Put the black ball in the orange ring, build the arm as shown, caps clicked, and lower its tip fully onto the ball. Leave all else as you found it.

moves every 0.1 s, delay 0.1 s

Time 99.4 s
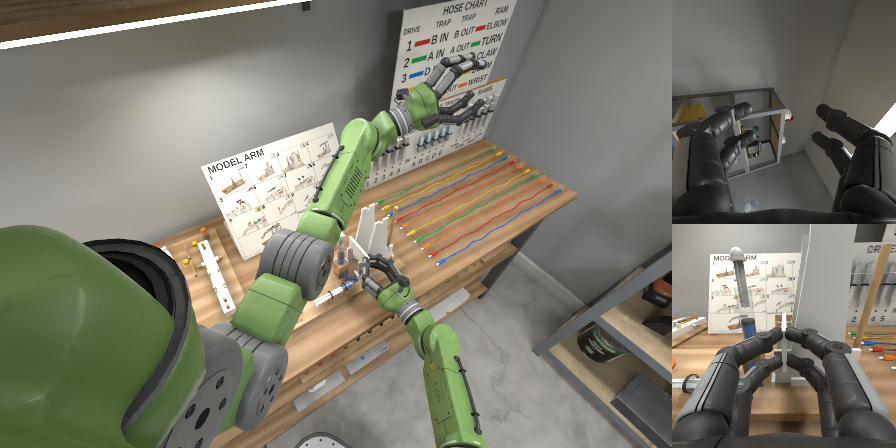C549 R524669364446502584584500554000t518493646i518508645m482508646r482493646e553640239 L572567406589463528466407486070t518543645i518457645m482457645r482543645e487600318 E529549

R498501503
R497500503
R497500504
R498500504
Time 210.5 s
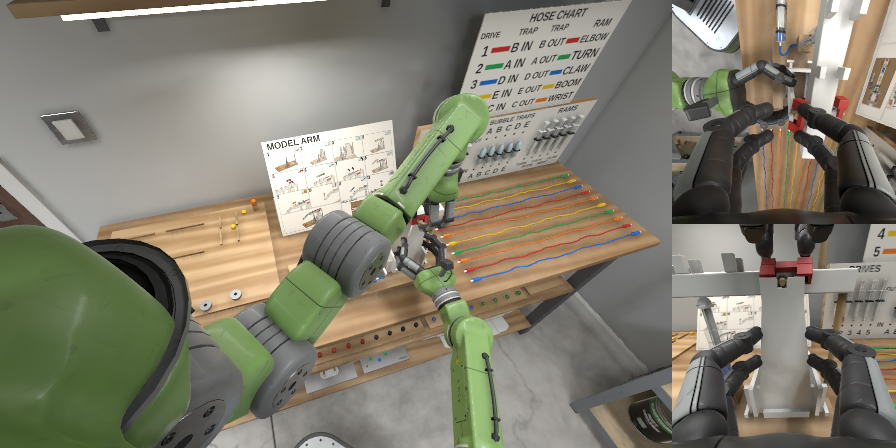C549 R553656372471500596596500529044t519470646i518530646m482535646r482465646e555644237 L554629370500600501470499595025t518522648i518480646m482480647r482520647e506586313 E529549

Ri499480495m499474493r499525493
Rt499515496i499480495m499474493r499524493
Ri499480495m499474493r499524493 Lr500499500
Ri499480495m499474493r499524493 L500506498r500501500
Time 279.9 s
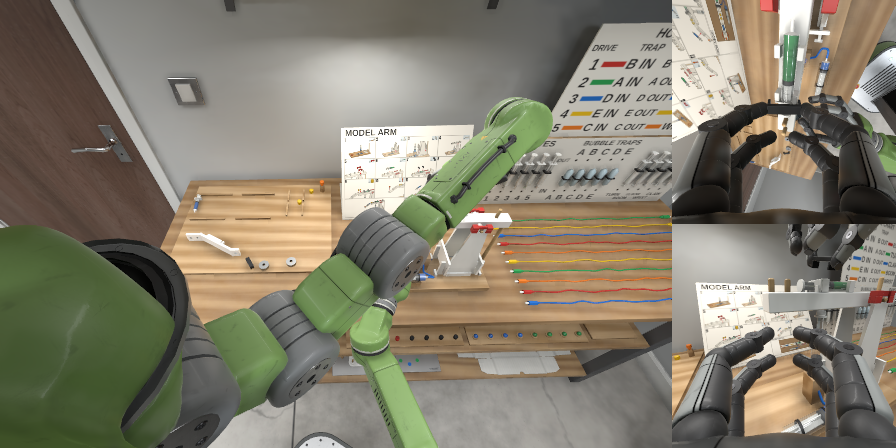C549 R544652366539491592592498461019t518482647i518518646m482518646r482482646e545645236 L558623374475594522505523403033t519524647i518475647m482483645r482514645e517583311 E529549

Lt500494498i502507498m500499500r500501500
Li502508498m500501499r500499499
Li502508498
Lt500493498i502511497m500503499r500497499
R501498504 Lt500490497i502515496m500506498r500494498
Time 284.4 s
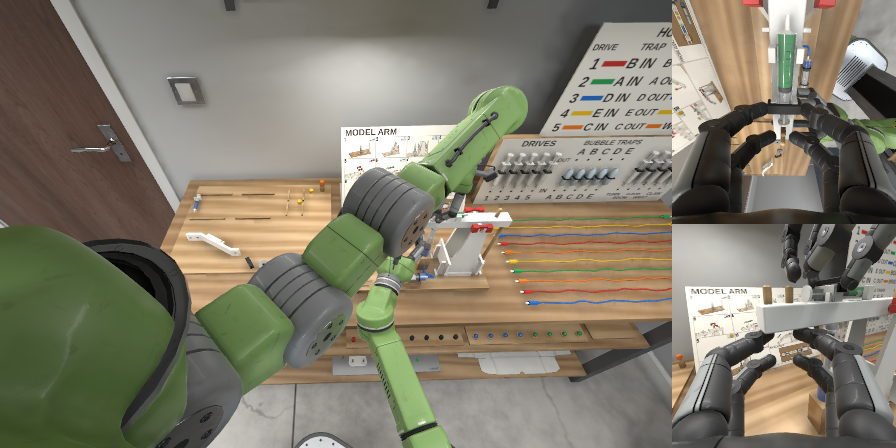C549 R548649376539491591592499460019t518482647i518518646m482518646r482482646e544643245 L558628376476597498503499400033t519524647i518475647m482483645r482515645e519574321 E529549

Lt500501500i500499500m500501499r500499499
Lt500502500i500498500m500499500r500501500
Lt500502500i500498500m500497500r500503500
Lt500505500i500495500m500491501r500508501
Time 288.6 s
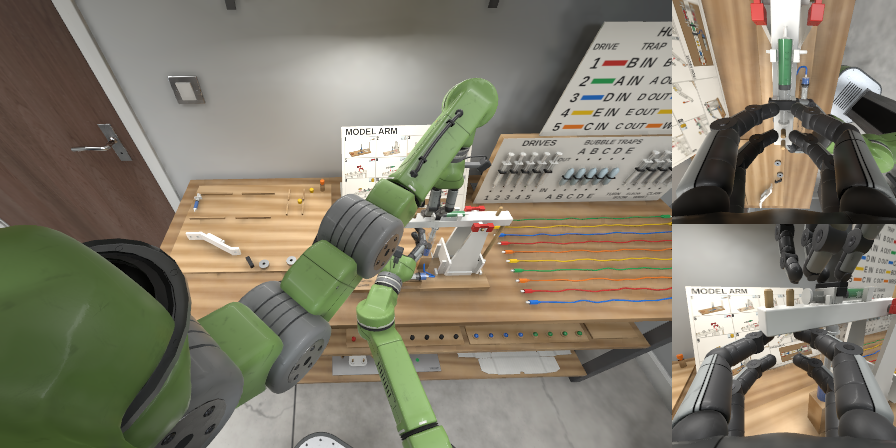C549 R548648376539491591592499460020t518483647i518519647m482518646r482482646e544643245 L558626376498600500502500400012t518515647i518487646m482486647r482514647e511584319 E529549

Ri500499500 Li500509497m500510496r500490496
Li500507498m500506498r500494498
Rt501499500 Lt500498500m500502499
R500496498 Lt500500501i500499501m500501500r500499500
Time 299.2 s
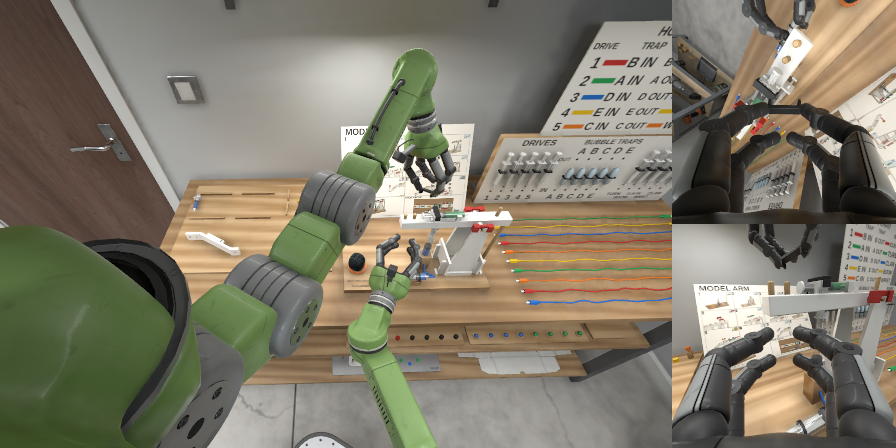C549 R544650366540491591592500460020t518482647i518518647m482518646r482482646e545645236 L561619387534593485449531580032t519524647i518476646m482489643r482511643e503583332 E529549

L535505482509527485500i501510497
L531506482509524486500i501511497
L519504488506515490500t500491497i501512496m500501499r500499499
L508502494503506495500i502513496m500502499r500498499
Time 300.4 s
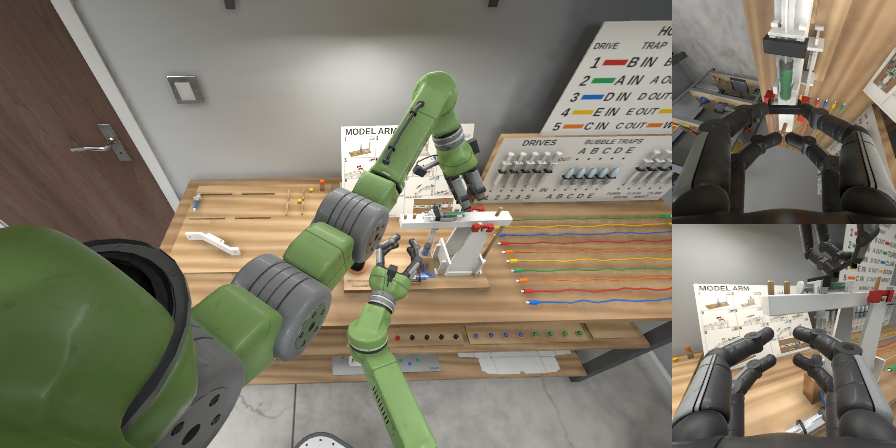C549 R544650366540491591592499460020t518482647i518518647m482518646r482482646e545645236 L579621379548585480497525597032t519524647i518476647m482490642r482510642e508590329 E529549

L498499498i502510497
R499499499 Li502511497m500501500r500500499
Lt500490497i502514496m500504499r500497499
Lt500489497i502516495m500505498r500495498
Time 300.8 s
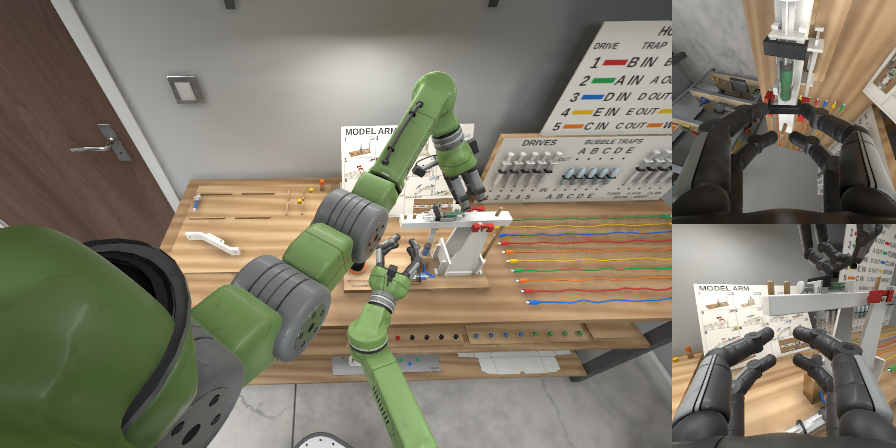C549 R544650366540491591592499460020t518482647i518518647m482518646r482482646e545645236 L579622379548585480497525597033t519524647i518476647m482486644r482514644e508590329 E529549

Li502516495m500504498
Li502515496
R502499503 Lt500492498i502512497m500497501r500502501
R506498511500499499500 Lt500493498i502511497m500495502r500504502
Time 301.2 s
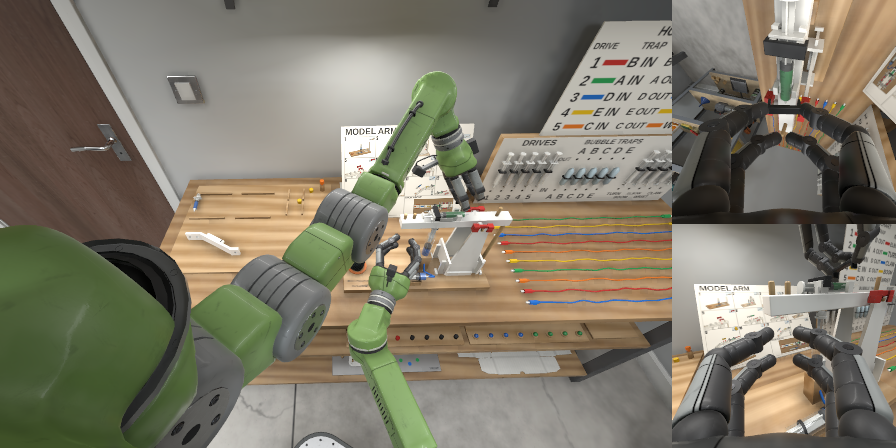C549 R543650366540491591592499460020t518482647i518518647m482518646r482482646e545645236 L579621379548585480497525597032t519524647i518476647m482490642r482510642e508590329 E529549

R508496517 Lt500494498i502509497m500495502r500505502
R509496518 Li502509497m500496501r500504501
R507496514500499500500 Li503509497
R505497508 Lt500491497i503513496m500503499r500498499
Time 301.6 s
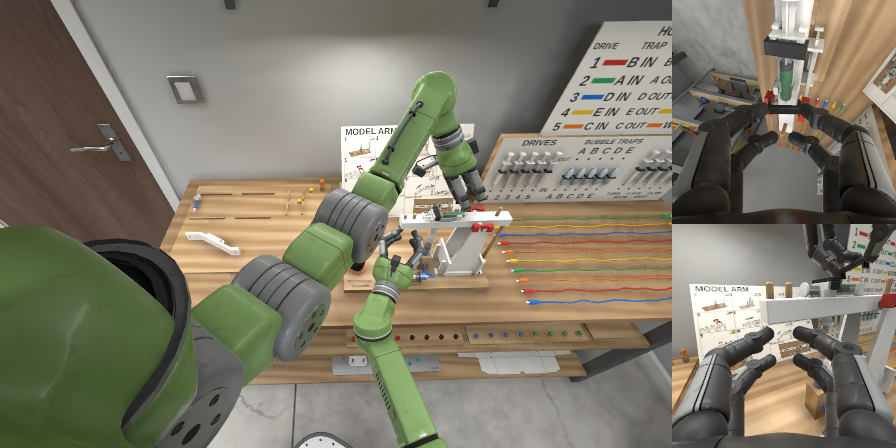C549 R546649372539491592592499461020t518482647i518518647m482518646r482482646e544643242 L579621379548585480497525597033t519524647i518476646m482486644r482514644e508590329 E529549

R502497504 Lt500487496i502519494m500509497r500491497
R501497501 Lt500485495i503521493m500511496r500489496
R501498500 Li503521493
Lt500487496i503518495m500501500r500499500
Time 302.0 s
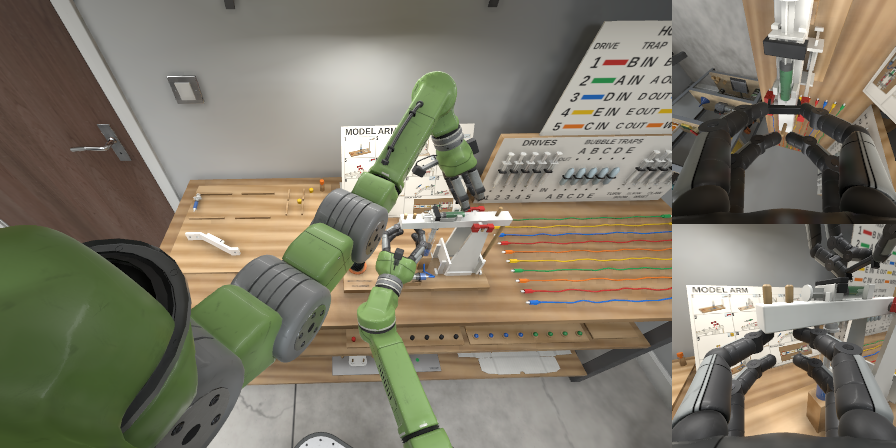C549 R548648375539491592592499461020t518482647i518518647m482518646r482482646e544642244 L579621378548585480497525597032t519524646i518476646m482492642r482508642e508590329 E529549

Lt500490497i503514496m500496502r500504502
R500499499 Lt500492498i503511497m500494502r500507502
Lt500494499i503509498m500492503r500508503
Lt500495498i503507498m500493502r500507502
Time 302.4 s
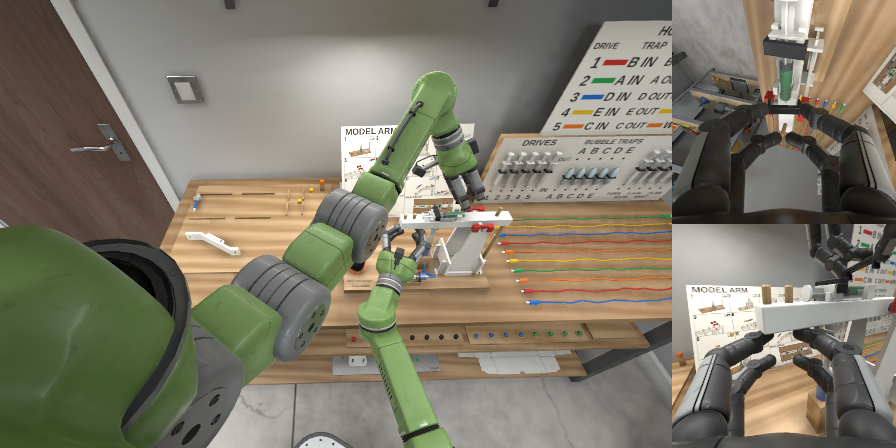C549 R548648376539491592592499461020t518482647i518518647m482518646r482482646e544642244 L579621378548585480497525597032t519524647i518476646m482489643r482511643e508590329 E529549

Li503508498m500496501r500504501
L499500498t499493498i503510498m500499500r500500499
L499503498t500489497i503515496m500506498r500494498
L499505498t500484495i503522492m500513495r500487495
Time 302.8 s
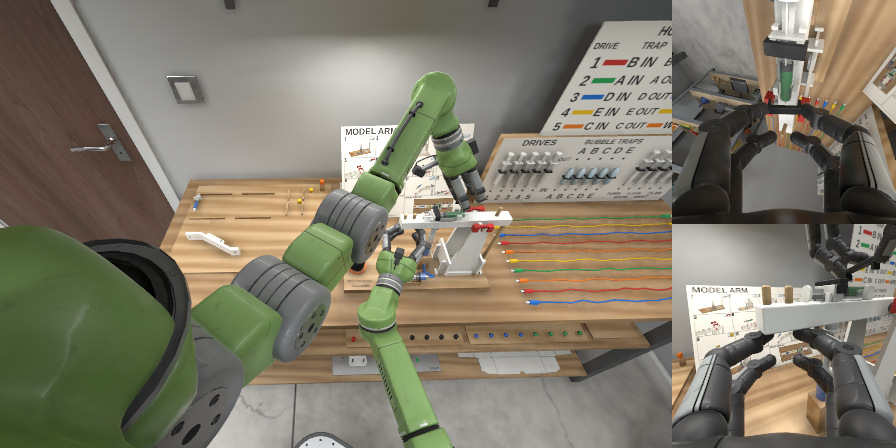C549 R548648376539491592592499461020t518482647i518518647m482518646r482482646e544642244 L579622378548585480497525597033t518524646i518476647m482484644r482515644e508590329 E529549

L500505498501499499500t500483494i503525490m500515494r500486494
L500504498t500485495i503523492m500508497r500492497
L500504498t500488496i503518494m500499501r500501501
L500502496t500491497i503513496m500495502r500505502
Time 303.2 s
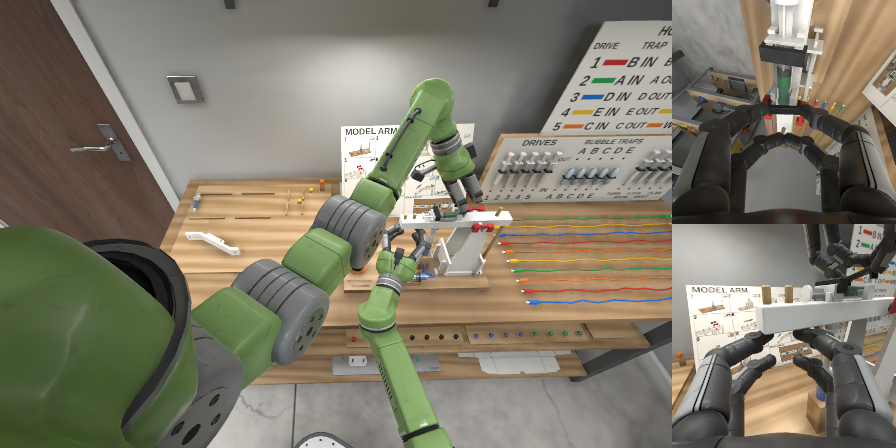C549 R548648376539491592592499461020t518482647i518518647m482518646r482482646e544642244 L579624378549585481497524597031t518524646i518476646m482494641r482506641e507593328 E529549

L500500493t500493498i503510497m500492503r500507503
L500499493501500501500t500495499i503507498m500491503r500509503
L500499494503500501500i503508498m500494502r500506502
L499499494506500500500t500492498i503511497m500499500r500501500
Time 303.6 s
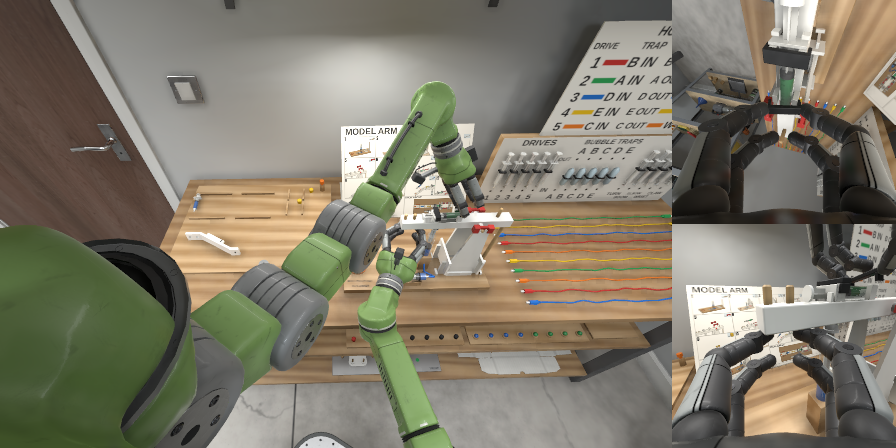C549 R548648376539491592592499461020t518482647i518518647m482518646r482482646e544642244 L579625377548586482497523597033t518524647i518476646m482486644r482514644e507595327 E529549

L499500493509500500500t500489497i503515496m500505498r500495498
L500500494511500500500t500487496i503517495m500508497r500492497
L500501495511500500500t500488496i503517495m500506498r500494498
L500501496509500501500t500490497i503515496m500501500r500499500
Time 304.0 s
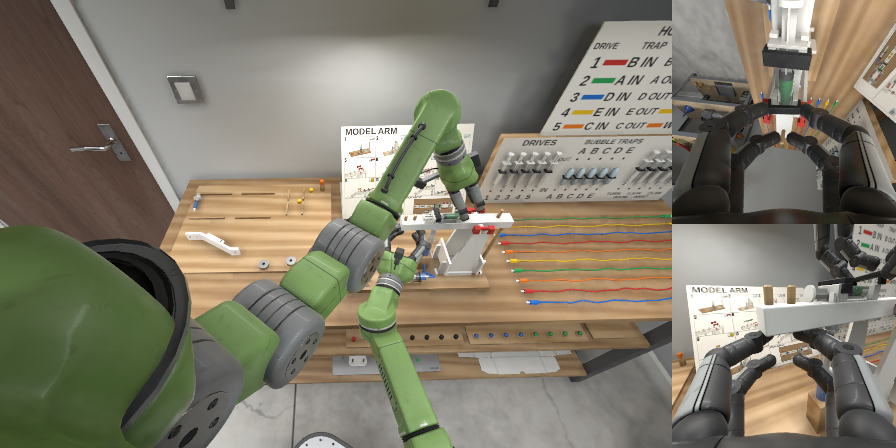C549 R548648376539491592592499461020t518482647i518518647m482518646r482482646e544642244 L579625375549587494496509600032t518524647i518476646m482490643r482510642e507601322 E529549

L500502498507500501500t500492497i503512496m500496501r500504501
L500501500504500500500t500493498i503509497m500494502r500506502
L500502501t500494498i503508498m500494502r500506502
L500501502t500493498i503510497m500498501r500502501
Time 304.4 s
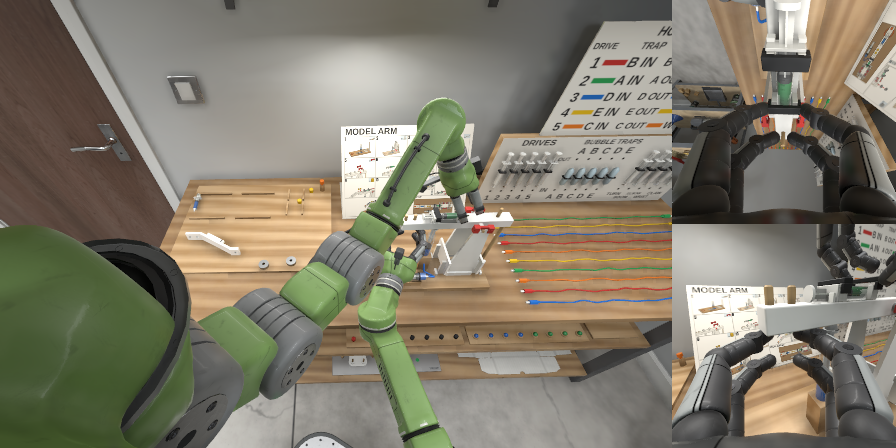C549 R548648376539491592592499461020t518482647i518518647m482518646r482482646e544642244 L579626375548588502496500600033t518524647i518476646m482487644r482513643e507605319 E529549

Lt500489496i503516495m500505498r500495498
Lt500486496i503520494m500509497r500491497
L500500498501500500500t500487496i503520494m500508497
Lt500488497i503518495m500503499r500497499
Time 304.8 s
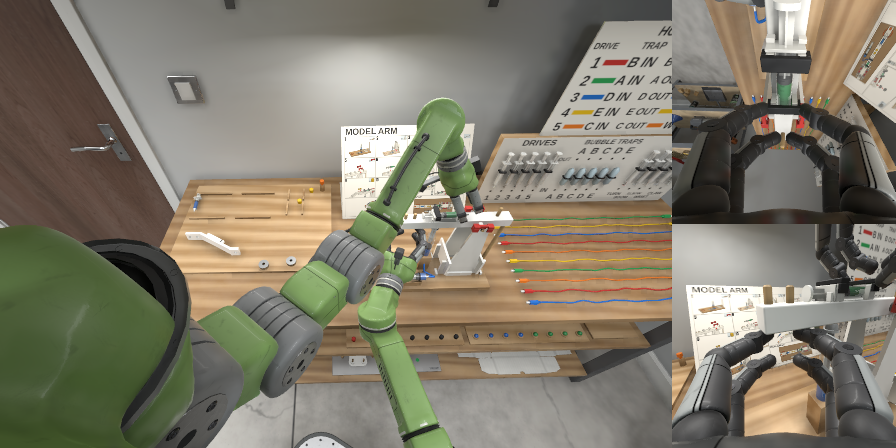C549 R548648376539491592592499461020t518482647i518518647m482518646r482482646e544642244 L579626376548588502496500600032t518523646i518476646m482491642r482509642e507605320 E529549

Lt500490497i503515496m500498501r500502501
R500499499 Lt500492498i503511497m500494502r500506502
Lt500494498i503508498m500492503r500508503
L500500499t500495499i503507499m500492503r500508503
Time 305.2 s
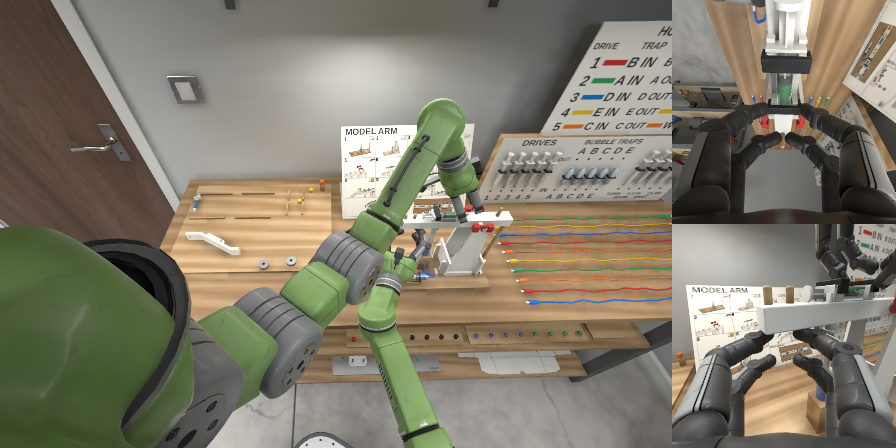C549 R548648376539491592592499461020t518482647i518518647m482518646r482482646e544642244 L579626376548588502496499600032t518524647i518476646m482489643r482511643e507606319 E529549

Li503507498m500495501
Lt500493498i503511497m500501499r500499499
Lt500491497i503513496m500504498r500496498
Lt500490497i503514496m500506498r500494498
Li503515496m500505498r500495498
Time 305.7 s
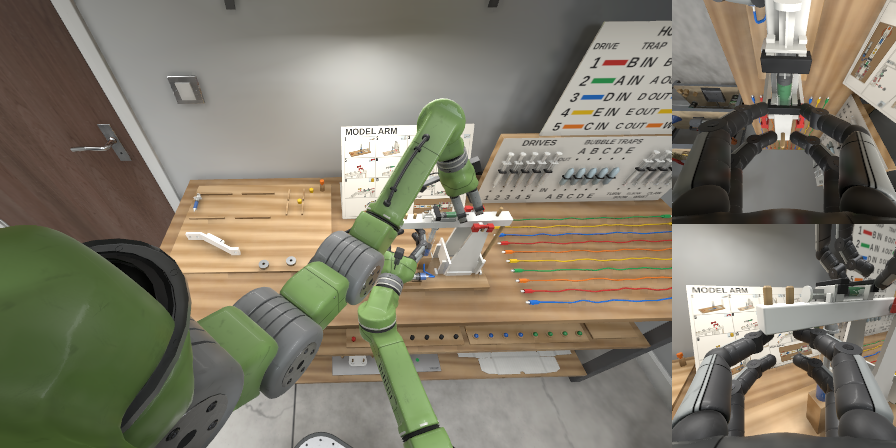C549 R548648376539491592592499461020t518482647i518518647m482518646r482482646e544642244 L579627376548588502496500600032t518524647i518476646m482486644r482514644e507605320 E529549

Lt500496499i501507499m500501500r500499500
Lt500501500i500499500m500496501r500504501
Lm500495501r500505501
Lt500502500i500498500m500495501r500505501
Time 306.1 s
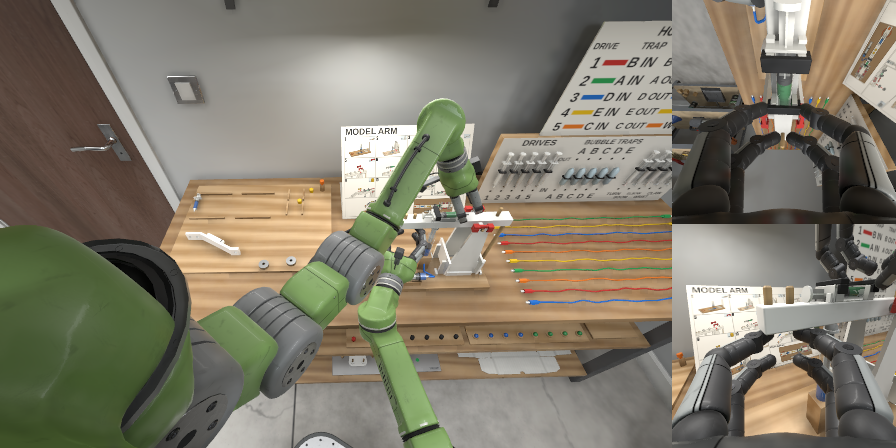C549 R548648376539491592592499461020t518482647i518518647m482518646r482482646e544642244 L579627376548588502496500600034t518524647i518475647m482488643r482512643e507605320 E529549

Lt500502500i500498500m500495501r500504501
Lt500504500i500496500m500495501r500505501
L500499499t500506500i500494500m500488502r500512502
Lt500504500i500496500m500488502r500513502
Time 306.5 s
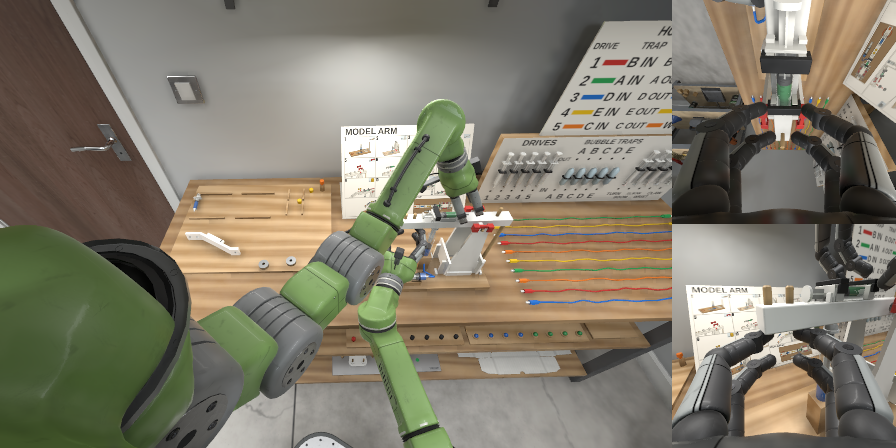C549 R548648376539491592592499461020t518482647i518518647m482518646r482482646e544642244 L579627376548588502496500600039t518527647i518472647m482482644r482517644e507606319 E529549

Lm500490502
Lm500494501r500506501
hold
Lr500502500
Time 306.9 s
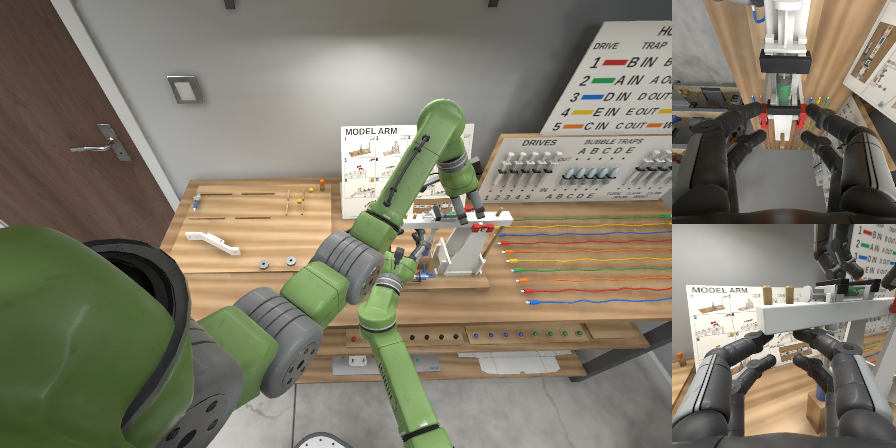C549 R548648376539491592592499461020t518482647i518518647m482518646r482482646e544642244 L579627376548588502496500600047t518531647i518469647m482470647r482529646e507606319 E529549

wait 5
L500498498
hold
hold
L499491499
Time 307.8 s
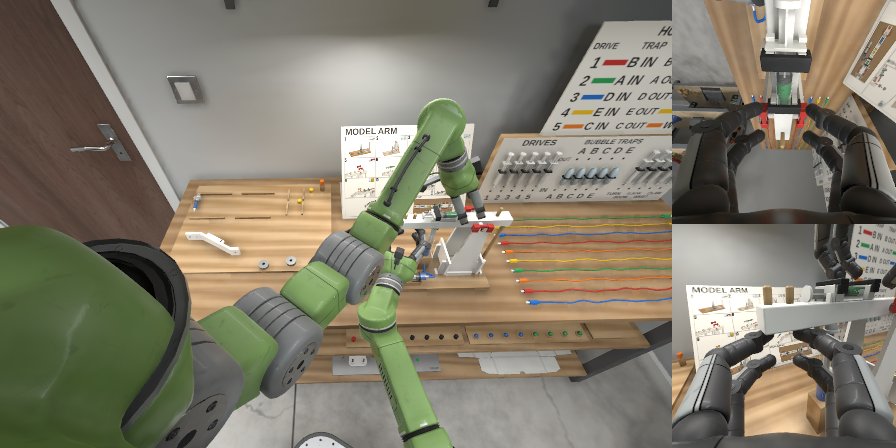C549 R548648376539491592592499461020t518482647i518518647m482518646r482482646e544642244 L579626376548588502496499600047t518531647i518469647m482469647r482531647e507605319 E529549

L500484499
L500487498
hold
hold
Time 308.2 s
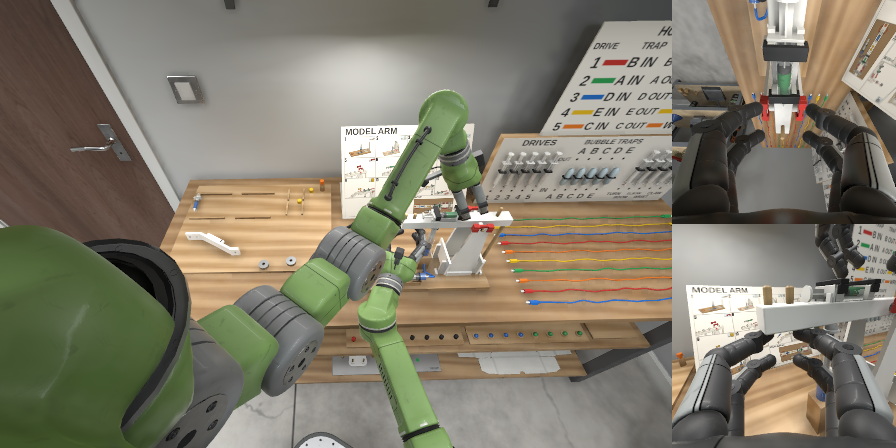C549 R548648376539491592592499461020t518482647i518518647m482518646r482482646e544642244 L579622376548588502496499600047t518531647i518468647m482469647r482531647e507603320 E529549

L500499499
L500499499500500501500t500497500i500503500m500503500r500497500
L501499499500500505500t500491500i500509500m500508500r500492500
L501500499500500509500t500488500i500512500m500512500r500488500
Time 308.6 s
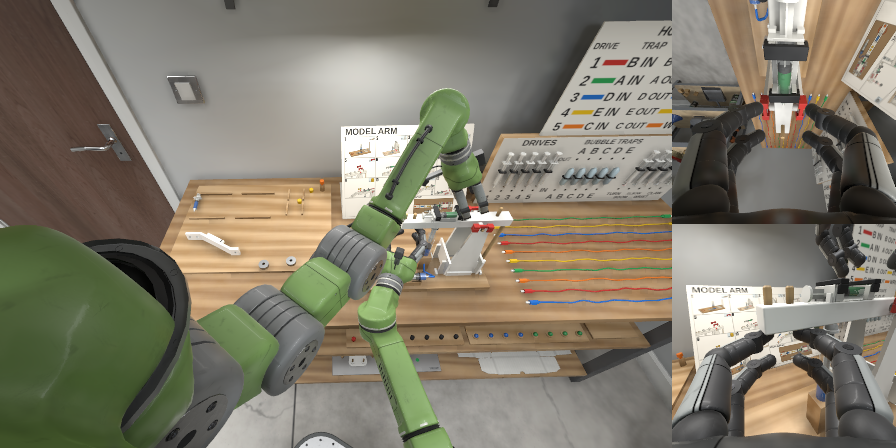C549 R548648376539491592592499461020t518482647i518518647m482518646r482482646e544642244 L579622376546589502496500600044t518530647i518470647m482470647r482530647e508603320 E529549

L501501498500500512500t500488500i500512500m500512500r500488500
L502501498499500512500t500494500i500511500m500510500r500489500
L502500498500500512500t500494500i500506500m500505500r500495500
L502500498500500512500t500498499i500502499
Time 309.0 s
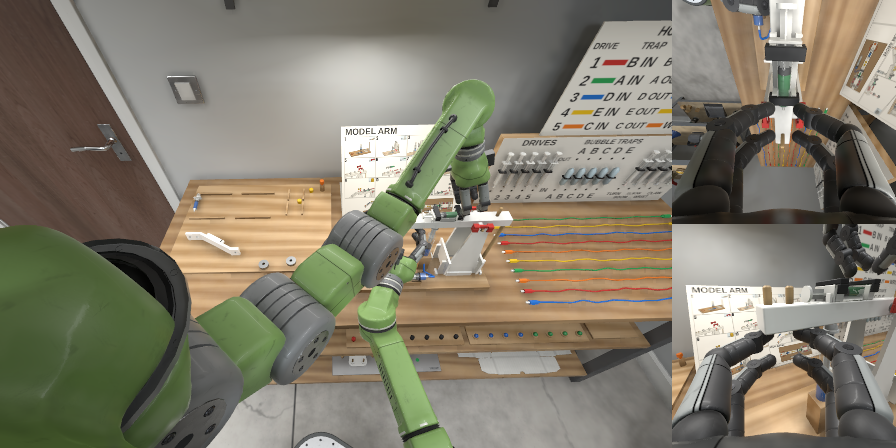C549 R548648376539491592592499461020t518482647i518518647m482518646r482482646e544642244 L579623376531595501496500600018t518517647i518483647m482483647r482517647e513595321 E529549

L501501499500500512500t500491497i500510496m500510496r500490496
L501501499500500512500t500499500i500501500m500502500r500498500
L502501498500500512500t500495498i500508497m500508497r500492497
L501500498500500511500t500503502i500497502m500497502r500503502
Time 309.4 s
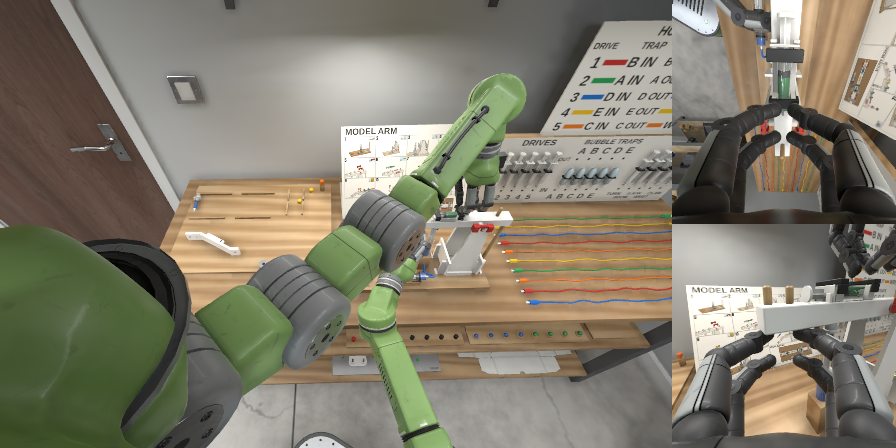C549 R548648376539491592592499461020t518482647i518518647m482518646r482482646e544642244 L580624376513599500497500600007t518512646i518489645m482489645r482511645e519585322 E529549

L500500498m500497501
L499500498501500502500
L499502498t500501500
L499503498i500499500
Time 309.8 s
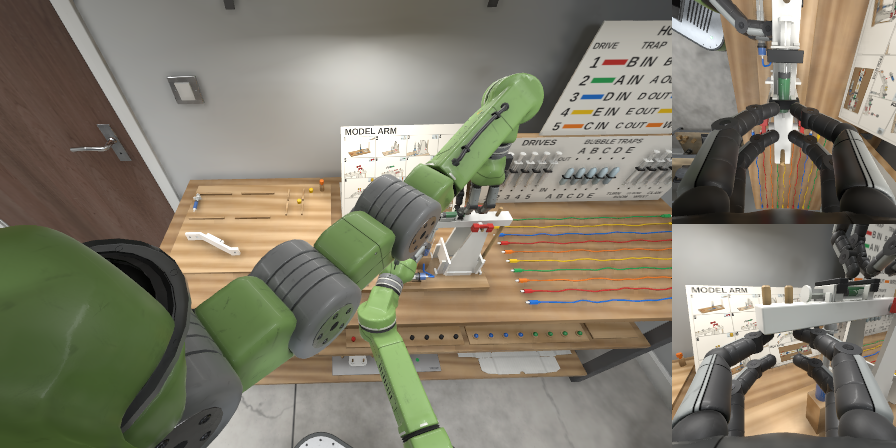C549 R548648376539491592592499461020t518482647i518518647m482518646r482482646e544642244 L580625376505600500497500600011t518514647i518487647m482487646r482513647e523578323 E529549

L498504499
R500499499 L499504499
R500498499 L499506498
L499508498
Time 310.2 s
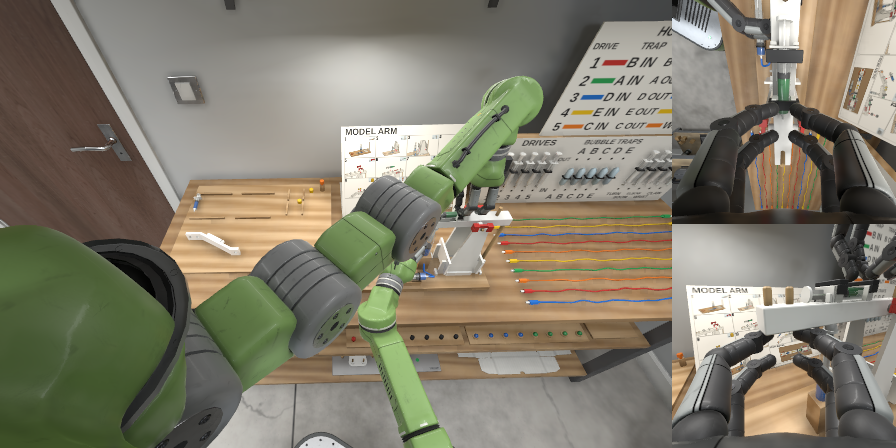C549 R548648376539491592592499461020t518482647i518518647m482518646r482482646e544642244 L580626377505600501497499600011t518514646i518486646m482486646r482513647e523579323 E529549

R500498500 L499510498i500499501
R500498500 L499511498
Lt500501501
R500498500t501500500
Li500498502
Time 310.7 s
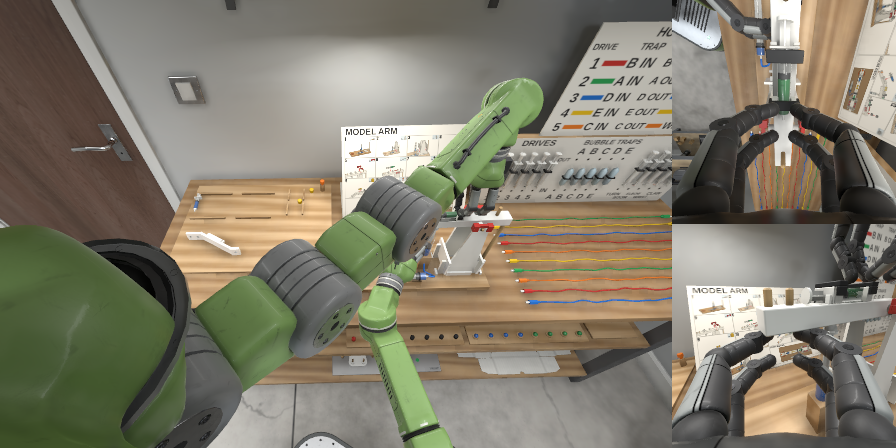C549 R548648376539491592592499461020t518482647i518518647m482518646r482482646e545642245 L580626377505600501497499600011t518514646i518487646m482486646r482513647e524579323 E529549

Lt501501501
hold
R500499500 L499508498
R500500500 L499505498
L499502499i500498502
R500501499 L499499499t500501501i500497502
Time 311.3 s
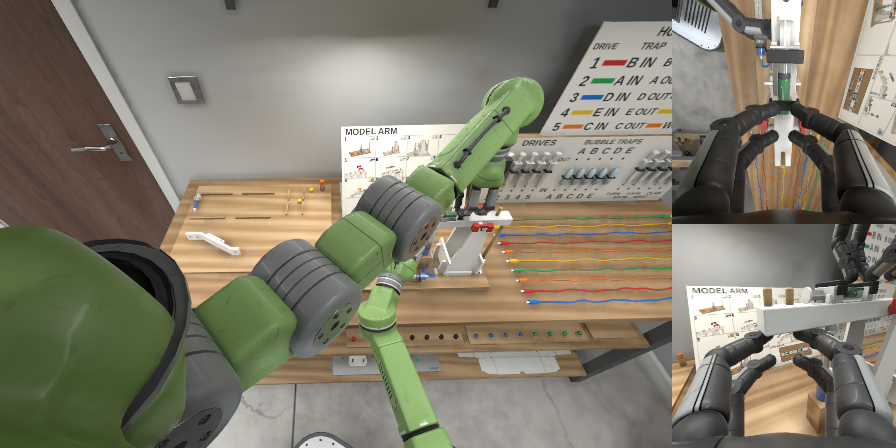C549 R548648376539491592592499461020t519482647i518518647m482518646r482482646e544642245 L580626377504600501497499600011t519514647i518487646m482486646r482513647e523579323 E529549

L499494498i500497502
L498489498
L498491498i500499500
Lt500499499i500501499
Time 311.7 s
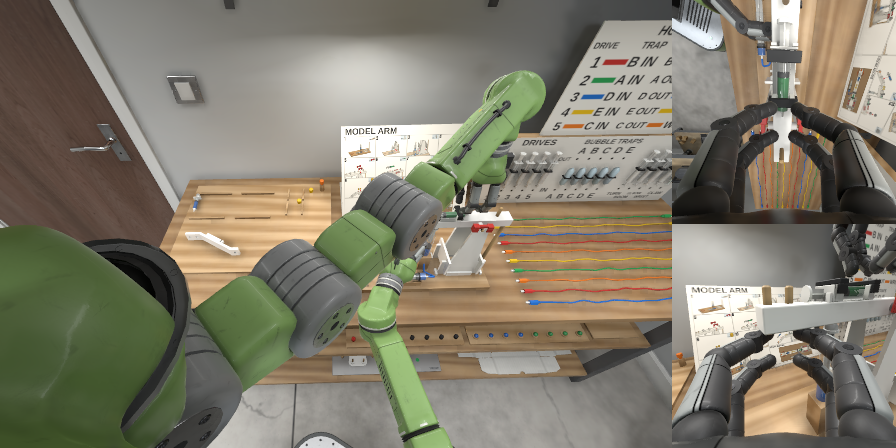C549 R548648375539491592592499461020t519482647i518518647m482518646r482482646e544642244 L580623376505600500497500600015t519515647i518484648m482486646r482513647e523577322 E529549

Li500502499
L499499498
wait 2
R496502490 L493482500500497500500t500506500i500495499m500494500r500506500
R492504481 L484468503499493500500t500509500i500491499m500491500r500509500
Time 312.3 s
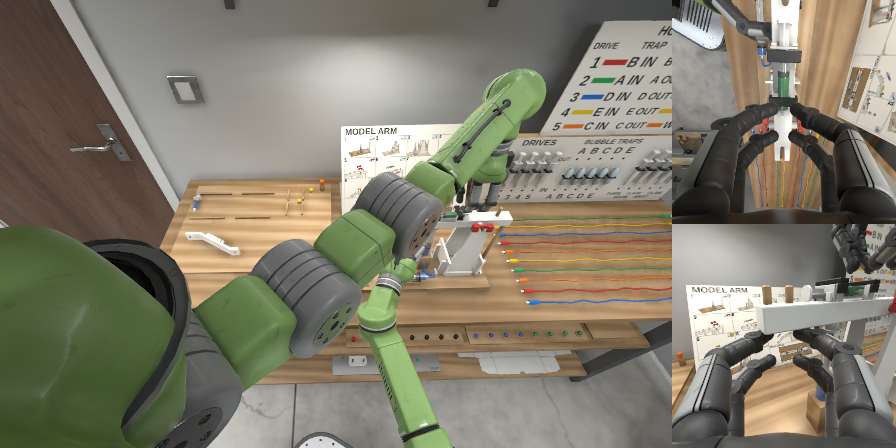C549 R548648376539491592592499461020t519482647i518518647m482518646r482482646e544642244 L580623376505600500497500600012t519514646i518486647m482486646r482513647e523577322 E529549

R491504478 L465480508498484501500
R491503480 L447501513497476502500r500505500
R493502486 L438512516497472502500
R495501492 L437514516497470502500
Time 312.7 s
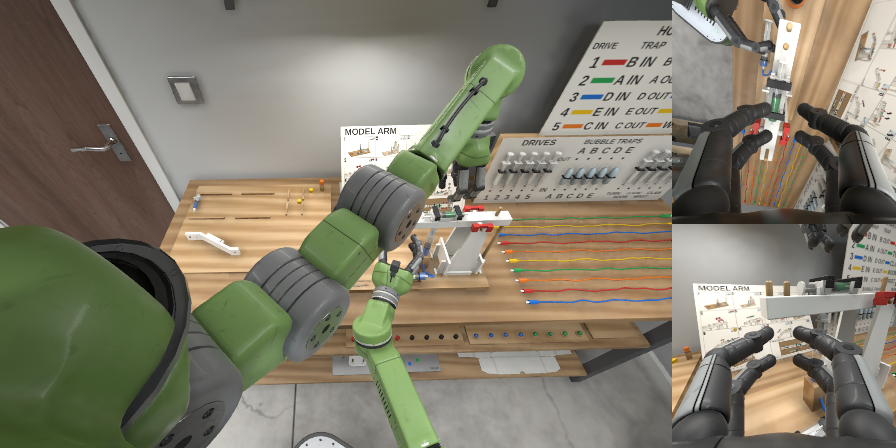C549 R545650368538491592592499461020t519482647i518518647m482518646r482482646e544644238 L566616381504600499474502597029t519522646i518478646m482478646r482522647e515576325 E529549

L438516515496470503500
R499500498 L439517513496470503500
R500499498 L439517510497470503500
L439518508498470504500
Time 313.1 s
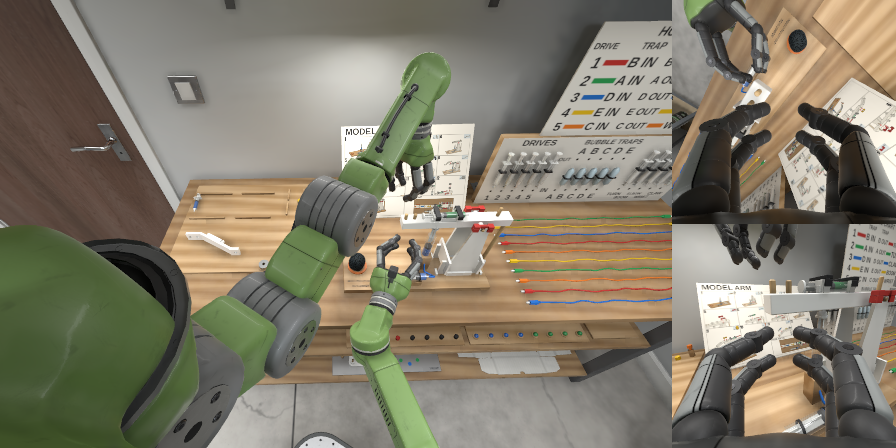C549 R544651365538491592592499461020t519482647i518518647m482518646r482482646e545645236 L540622387503600496435505576030t519523646i518477646m482477646r482523647e501581325 E529549

L439519506498471504500
L439521505499471503500
L440522503499471503500e471518495
L441522502499472503500e473518495
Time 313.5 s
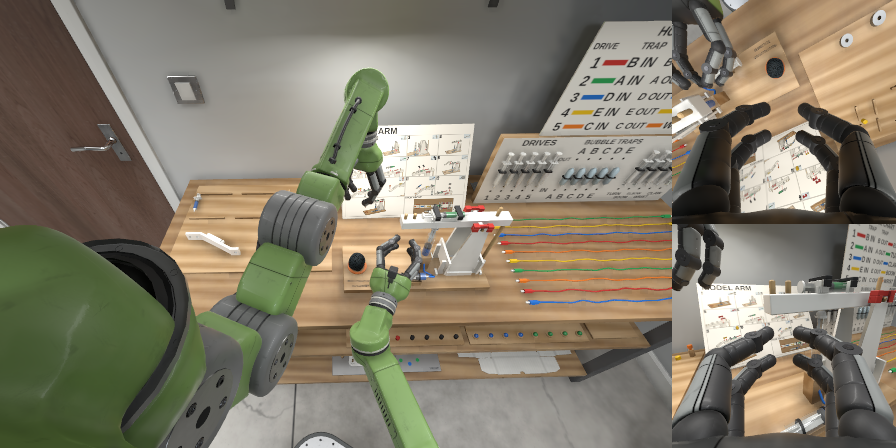C549 R544651365538491592592499461020t519482647i518518647m482518646r482482646e545645236 L513631391501600495409503540030t519523646i518477646m482477646r482523647e486586323 E529549

Re500500501 L441523501500473503500e474518495
L441523500500474503500e474516495
Re500499501 L442523499500474503500e475517495
L442522500501475502500
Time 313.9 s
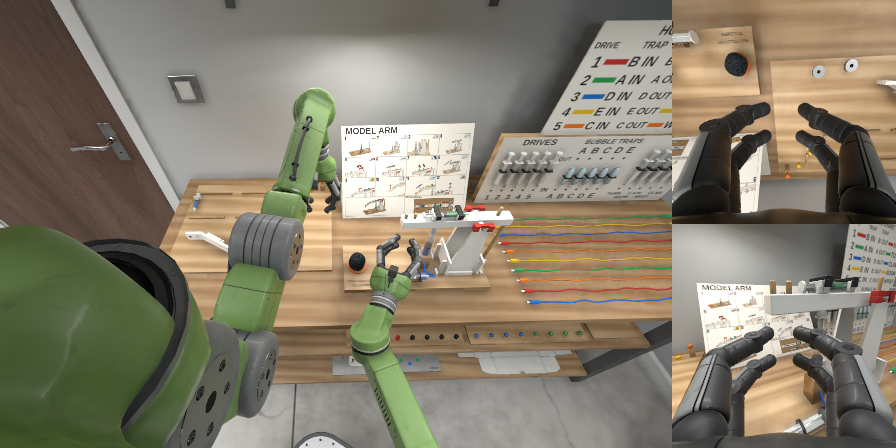C549 R544650365538491592592499461020t519482647i518518647m482518646r482482646e546645236 L487641392500600494400500500030t519523646i518477646m482477646r482523647e475594320 E529549

L441523500501476502500
L441523500501476502500
L441522500502477502500
L441520501502477502500
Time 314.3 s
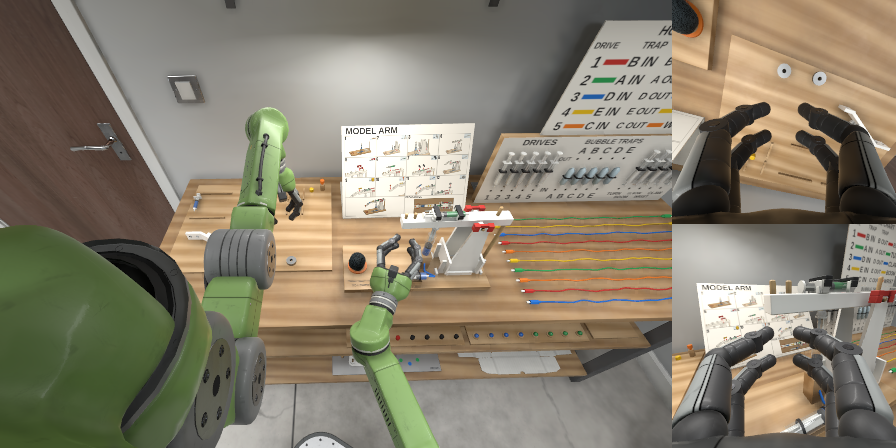C549 R544650365538491592592499461020t519482647i518518647m482518646r482482646e546644236 L461651392500600494407498463030t519523646i518477646m482477646r482523647e464600319 E529549

L441520502502478502500
L441520503503478501500
L441519504503479501500
L441518504502479501500
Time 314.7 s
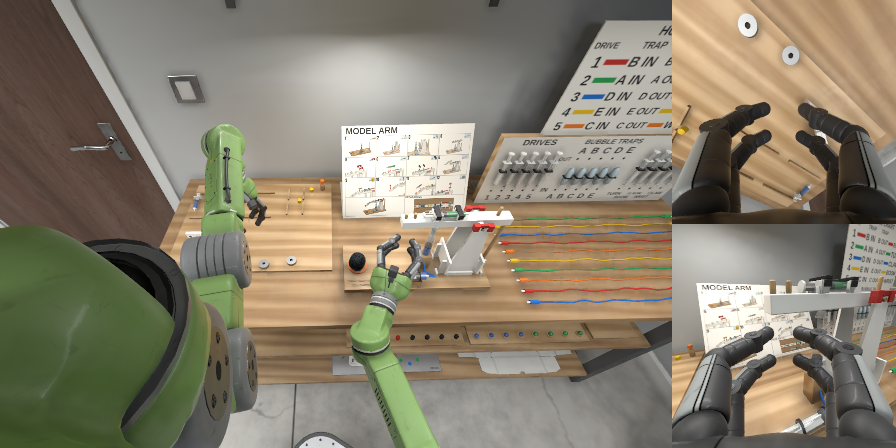C549 R544650365538491592592499461020t519482647i518518647m482518646r482482646e546644236 L435661393500600496425498434030t519523646i518477646m482477646r482523647e452603320 E529549

L444517504502480501500
L451515504503483501500
L469509502503489501500
L487502500
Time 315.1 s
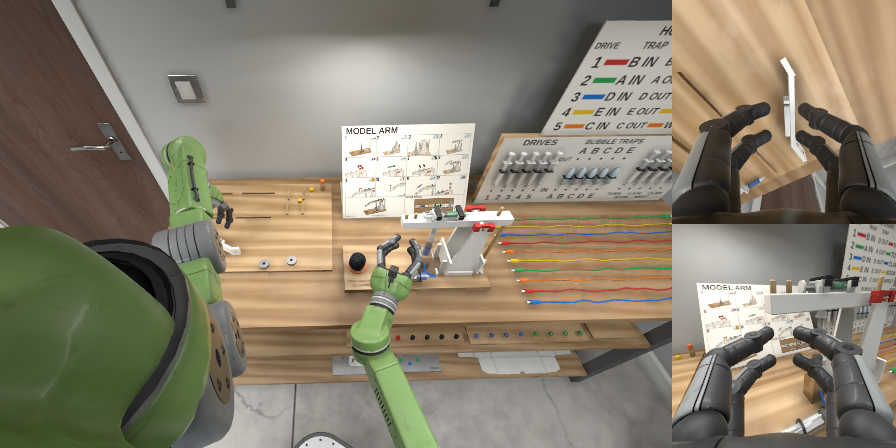C549 R544650365538491592592499461020t519482647i518518647m482518646r482482646e546644235 L411669395501600498448499415030t519523646i518477646m482477646r482523647e441602325 E529549

L497499500501499501500
hold
hold
hold
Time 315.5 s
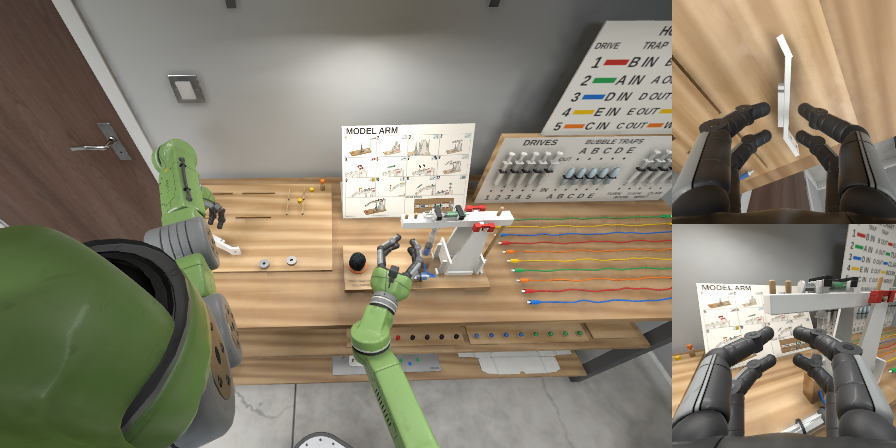C549 R544650365539491592592499461020t519482647i518518647m482518646r482482646e546645236 L407670396500600500452500412030t519523646i518477646m482477646r482523647e439602325 E529549

hold
hold
hold
L502498498
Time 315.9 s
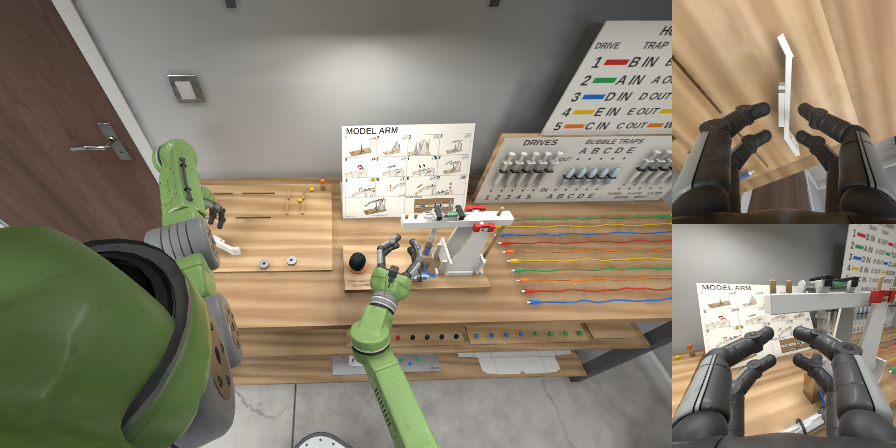C549 R544650365539491592592499461020t519482647i518518647m482518646r482482646e546644235 L407670396500600500452500412030t519523646i518477646m482477646r482523647e439602325 E529549

hold
hold
hold
L500510499
